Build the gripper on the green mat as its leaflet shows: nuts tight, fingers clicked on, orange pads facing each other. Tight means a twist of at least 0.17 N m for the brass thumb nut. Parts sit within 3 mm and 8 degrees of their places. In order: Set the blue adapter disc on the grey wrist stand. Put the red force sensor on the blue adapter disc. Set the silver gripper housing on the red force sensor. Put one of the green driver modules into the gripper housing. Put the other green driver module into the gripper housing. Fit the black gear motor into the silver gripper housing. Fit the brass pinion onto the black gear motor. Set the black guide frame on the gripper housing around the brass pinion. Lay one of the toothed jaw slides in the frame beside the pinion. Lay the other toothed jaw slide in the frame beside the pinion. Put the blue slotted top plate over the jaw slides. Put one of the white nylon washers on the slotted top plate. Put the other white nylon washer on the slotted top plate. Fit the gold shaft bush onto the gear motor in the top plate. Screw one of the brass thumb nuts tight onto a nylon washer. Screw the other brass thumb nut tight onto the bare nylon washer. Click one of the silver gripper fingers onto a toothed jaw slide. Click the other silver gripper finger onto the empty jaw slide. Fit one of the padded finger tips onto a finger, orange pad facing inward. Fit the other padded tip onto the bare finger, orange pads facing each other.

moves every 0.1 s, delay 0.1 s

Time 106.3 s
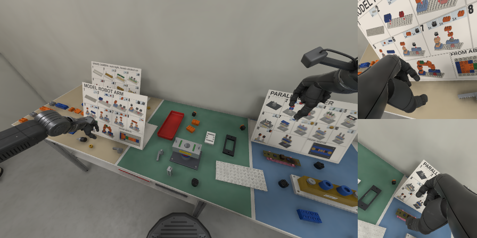C545 R590565325500600500534500594030t515516624i515578626m507543574r490540566l478539559e636546252 L394629350506600503516502401021t515478625i515428626m507456575r490460566l478461559e366566254 E500545

L512508488504510486500
L510507490504508488500
L507505493503506490500
L504502496502503494500
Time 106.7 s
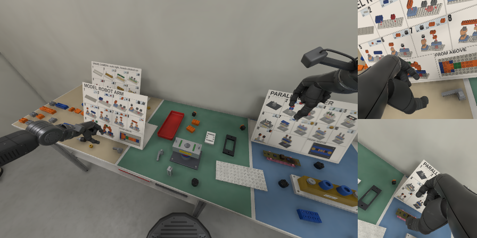C545 R590565325500600500534500594030t515516624i515578626m507543574r490540566l478539559e636546253 L400632346525597506504506400025t515481625i515425626m507456575r490460566l478461559e365564248 E500545

L502500499
hold
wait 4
L500500501
hold
